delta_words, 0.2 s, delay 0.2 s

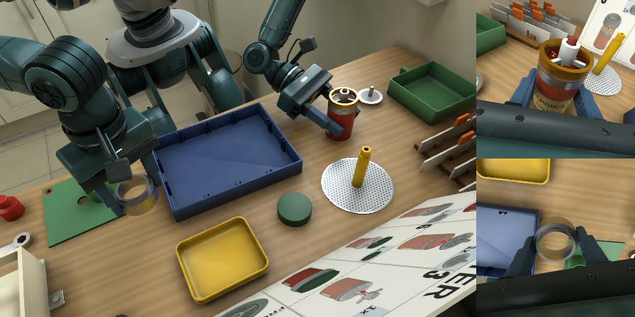R -192 399 298, 2 100 0, -72 1 -69, 59. L 158 458 484, 71 30 -63, -66 1 -75, 50. Camera 496, -7 75 66, 100 10 0

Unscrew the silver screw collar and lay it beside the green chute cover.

R left 35 down 66 near 21 cw 6 close 12 L right 0 close 12
